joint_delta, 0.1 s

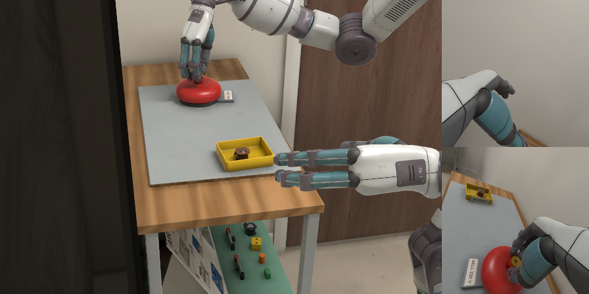R joints 25 30 17 95 59 -95 -51, 613 -473 88, 2 1 -100, 69 72 2, 28, tips 22 34 153, 33 82 154, 9 82 154. L joints 9 23 11 121 63 -47 40, 627 239 241, 38 -86 -33, -92 -35 -16, 119, tips 21 13 152, 30 -130 154, 6 -130 154. Torso joints 554. Base. Camera 992 884 684, -27 -82 -51, -95 31 0

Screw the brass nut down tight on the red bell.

R502501499498500499500499t500500500i500500500m500500500 L501500500500499500500500 B500500500
